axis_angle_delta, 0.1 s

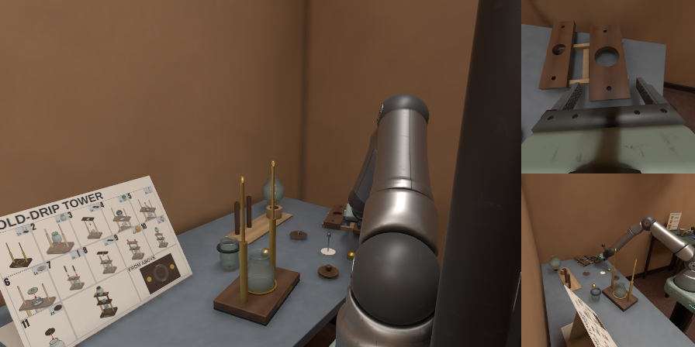R 358 -680 46, 21 -72 -66, -96 -29 0, 103. Base. Camera -97 457 550, 60 -75 -27, -78 -62 0

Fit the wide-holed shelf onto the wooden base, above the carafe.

position: 0.3 -1.3 -1.6; rotation: -0.94 -0.34 -0.07 0.1
